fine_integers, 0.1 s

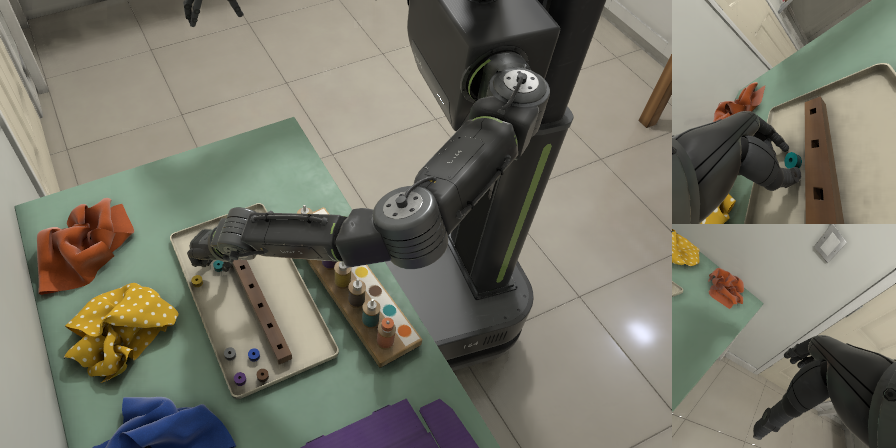R 494 -282 247, 0 0 -100, 100 0 0, 81, tips 13 -10 103, 18 89 104, 3 90 105, -11 90 102, -24 88 86. L 606 165 22, -1 0 -100, -65 76 1, 15, tips 13 -20 104, 13 -58 106, 5 -36 62, -8 -34 55, -18 -33 50. Base. Camera 594 910 1065, -18 -58 -79, -96 29 0
49400,-28167,24740,-22199,-22201,19,8060,1253,-1035,10329,1775,8899,10427,330,8962,10528,-1055,8990,10218,-2367,8784,8576,60617,16543,2175,10779,-29461,-61,1468,1282,-2020,10439,1301,-5847,10550,479,-3648,6201,-815,-3398,5528,-1796,-3299,5014,0,0,0

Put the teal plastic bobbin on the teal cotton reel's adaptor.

49406,-28159,24745,-22209,-22210,15,8060,1252,-1034,10329,1776,8898,10428,330,8961,10529,-1056,8989,10218,-2368,8783,8577,60630,16570,1764,10796,-29479,-55,869,1282,-2426,10440,1301,-5288,10551,472,-3659,6223,-816,-3397,5530,-1780,-3308,5016,-4,8,0
